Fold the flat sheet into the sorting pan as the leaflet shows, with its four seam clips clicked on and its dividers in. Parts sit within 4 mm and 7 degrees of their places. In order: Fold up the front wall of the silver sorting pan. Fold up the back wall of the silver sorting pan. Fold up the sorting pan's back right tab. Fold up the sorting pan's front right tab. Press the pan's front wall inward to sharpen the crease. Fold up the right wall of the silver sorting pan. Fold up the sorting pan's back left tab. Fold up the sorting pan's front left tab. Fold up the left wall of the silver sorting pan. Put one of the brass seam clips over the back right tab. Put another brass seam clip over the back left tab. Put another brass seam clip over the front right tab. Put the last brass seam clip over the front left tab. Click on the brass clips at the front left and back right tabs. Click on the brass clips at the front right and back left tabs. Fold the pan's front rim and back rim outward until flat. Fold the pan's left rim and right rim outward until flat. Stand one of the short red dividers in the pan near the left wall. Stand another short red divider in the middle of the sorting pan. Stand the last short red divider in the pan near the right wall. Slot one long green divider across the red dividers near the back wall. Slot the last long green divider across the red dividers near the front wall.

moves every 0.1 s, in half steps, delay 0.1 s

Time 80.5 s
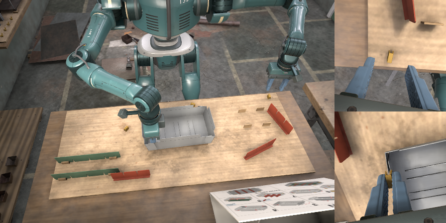C552 R484680357501600500487500599008e425632403 L612688424500600499400500504041e631624497

R500518498 L498546506
R500518500 L500540502500498500500
R500518502 L500534500500498500474
R500518502 L500518500
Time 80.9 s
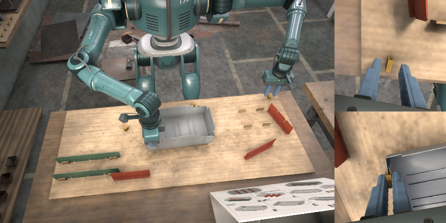C552 R484685357501600500487500599008e425635404 L612700425500600499400500502022e631624495

R500514500
R498516500
L500502498
hold
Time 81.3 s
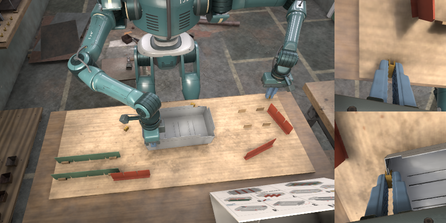C552 R484686357501600499487501599008e425635404 L612702426500600499400500502008e631623495

hold
R498510502 L500478498
R498508502502502502514 L500450498500498500500
R498506500 L500426498500488500500
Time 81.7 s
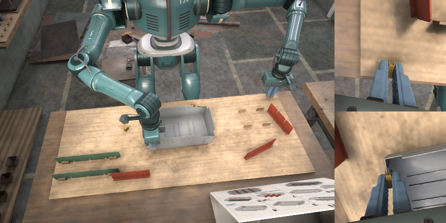C552 R484686357501600499487501599010e425635404 L612696425501600499400501501008e631624497

R498506500502500500500 L498412498500478500500
L488412491502472502500
R500494500 L477420481502468502500
R500476500 L462444466500466500500
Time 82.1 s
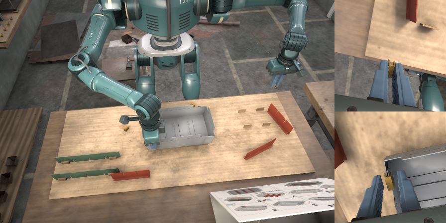C552 R483687357501600500487500599022e425635404 L609677423500600499402500481008e631623496

R498456500500496500524 L448468458500466500500
R490450508500484500500 L438484451500466500500
R481460517500472500500 L433494445500464500500
R467476528500468500500 L431500443500464500500
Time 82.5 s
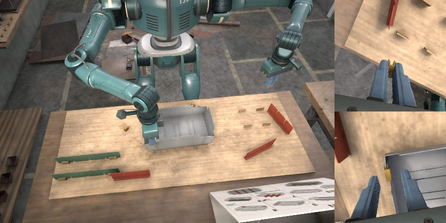C552 R481677359501600500476500597041e422631404 L596673413501600499410500456008e631617480

R456488540500466500500 L431502443500464502500e480470413
R448496548500466500500 L431500445498464502500e474468417
R446500550502466500500 L431498445498464500500
R446502550502466500500 L431500445500464500500
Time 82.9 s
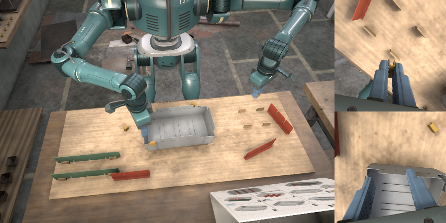C552 R471675369501600500452501587046e408631409 L581673400501600499426500433008e625610461

R446502548502466500500 L431502445500464502500
R446504548502466502500 L433500443498466502500
R448510548502466502500 L433500443498466500500
R452526544502466500500 L431500443500464500500
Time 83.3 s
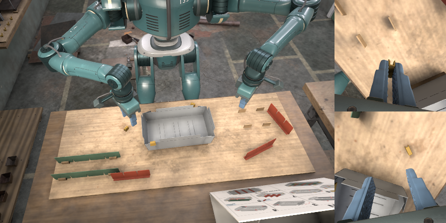C552 R459676379501600500430501572046e395632417 L565673388501600499447500415008e615608444

R460542534502468500500 L431500445500464500500
R479550519500478500500 L431500445498464500500e437490439
R494546506500488500500 L431502445498466500500
R500528500 L433502443498466500500
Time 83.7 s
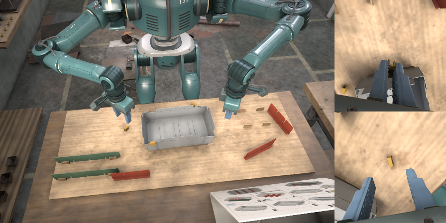C552 R454685384501600500419501559046e389634422 L551673377501600500469500405008e604607433

L435502445498464502500
R500502500 L440504451498464502500
L448510458500466500500
L465520472500468500500
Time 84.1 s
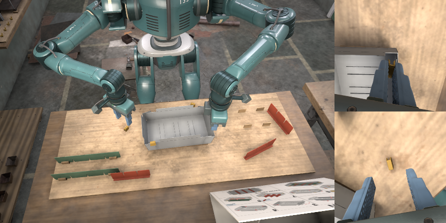C552 R454687384501600500419500558046e389636422 L536674365501600500499500400008e586608420

L483526487498470500500
L496520496498482500500
hold
hold
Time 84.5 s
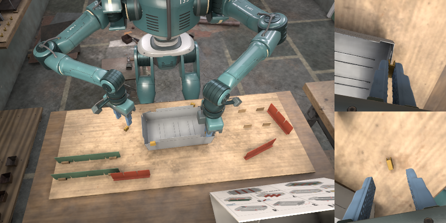C552 R454687384501600500419500558046e389636422 L534678363501600499513499401008e583610419

hold
R500508500500484500480 L500512500
R500518500500468500500 L500524500
R498524502500464500500 L500524500
R498524502500464500500 L500518498
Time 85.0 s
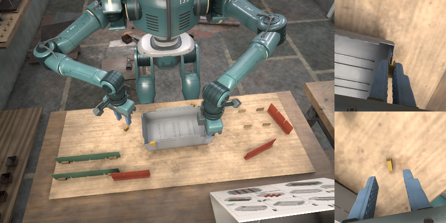C552 R453690384501600500411501545028e389637422 L534681363501600499513499401008e583612418

R498522502500464500500 L500516500
R500524500500464500500 L500516500
R500530500500468500500 L500516500
R500534500500474500500 L500514500
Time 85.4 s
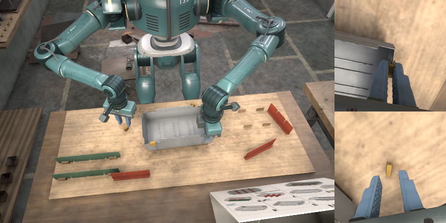C552 R453696385501600500402501519026e389638423 L534685363501600499513499401008e582614418

R500536500500486500500 L502512500
R500534500 L502512500502500500500
R500520498
R500506500500500500500
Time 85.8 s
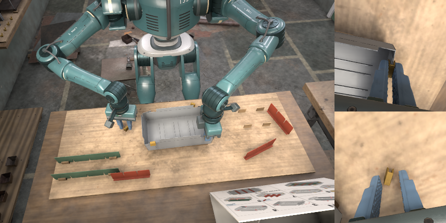C552 R453702385501600500401501510026e389640423 L534685363500600499513499401008e583614418

R500500500
R500500498500500500474
R500500498
hold
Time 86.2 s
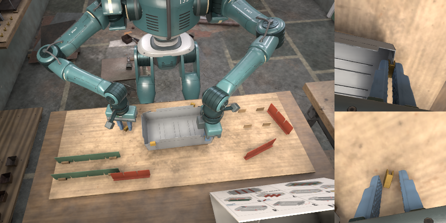C552 R453703385501600500400501510026e389641423 L534685363500600499513499401008e582614418

hold
hold
hold
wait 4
R502478500500502500500 L502508502
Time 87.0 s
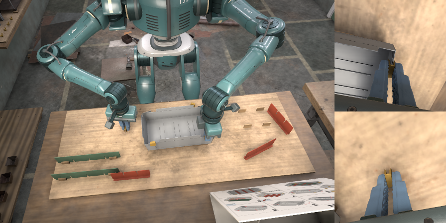C552 R453703385501600500400501510008e389641423 L534685363500600499513499401008e582614418

R504454500500506500500 L502506502502500500514
R510438502500516500500 L502506500
R518432505502528500500
R522430507500534500500
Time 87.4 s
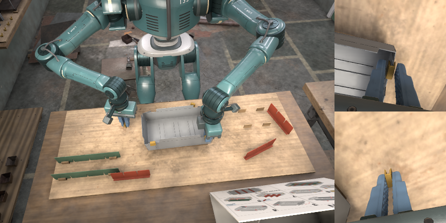C552 R455692385501600500402501519008e390637422 L534686363500600500513500401022e583614418

R524436507500536500500 L500494500500500500524
R524448507500534500500 L500474500
R522458505500534500500 L498452504500504500500
R520470505500534500500 L495448530498512500500e517460513
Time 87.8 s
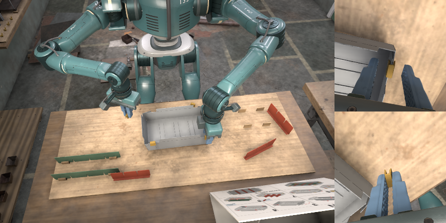C552 R460679387501600500410501544008e393633418 L534682363500600500512500401044e583612418

R520478505500536500500 L489456560500520500500
R520484507500536500500 L486474583500522500500
R520490507500534500500 L483490597500520500500
R518494505500534500500 L481498605502520500500
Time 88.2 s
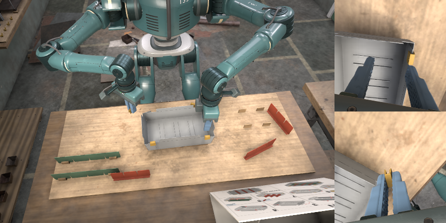C552 R464675388501600500424501565008e395632416 L532674374500600499500499400046e589606422

R518498505500534500500 L481498605502520500500
R518500505500534500500 L481502605502520500500
R520502505500536498500 L481506605502520500500e513488513
R522504507500536498500 L484522595502520500500e508494506
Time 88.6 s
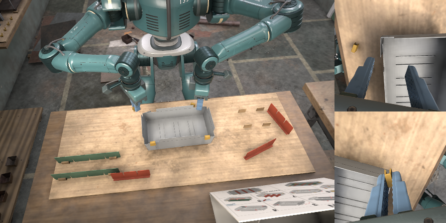C552 R468674389501600500446500584008e399633414 L527674400500600499483499402046e596602427

R522508507500534500500 L486542581502520500500
R526512507500534500500 L492552548502514500500
R530514507500534500500 L497552516500506500500
R532518509500532500500 L498532502500502500500
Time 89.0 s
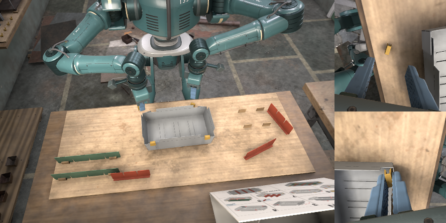C552 R473675390501600500467500595008e402634412 L525682414500600499471499404046e596605426

R532518509500528500500e523504489
R520512505498518500500 L500500500
hold
hold
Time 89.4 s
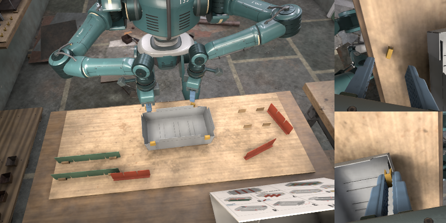C552 R479679392500600500487500599008e407635410 L525686414500600499470500404046e595607426

hold
R502514500 L498526500500506500480
R504528500502502500500 L498550500500512500500
R502528500 L498556502500512500500
